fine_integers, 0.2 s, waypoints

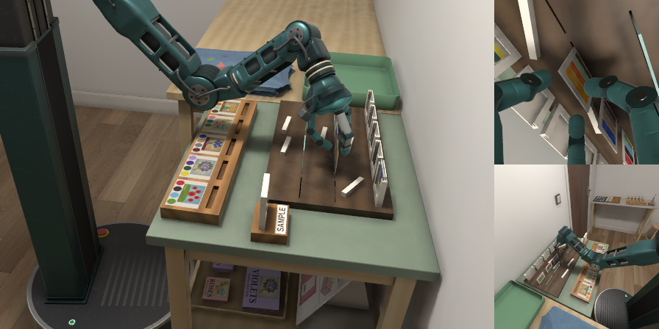R 612 -197 88, 28 -5 -96, -33 93 -14, 44, tips 0 -37 152, 15 9 152, -32 18 152. Base. Camera 376 -1119 649, 4 83 -56, 100 -2 3
61233,-19717,8773,-5133,28221,-1409,4428,0,-3666,15207,1533,885,15228,-3201,1848,15229,0,0,0

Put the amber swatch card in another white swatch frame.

61239,-19722,7063,-5123,28210,-1412,4470,0,-3650,15204,1547,889,15181,-3268,1898,15225,-4,0,4
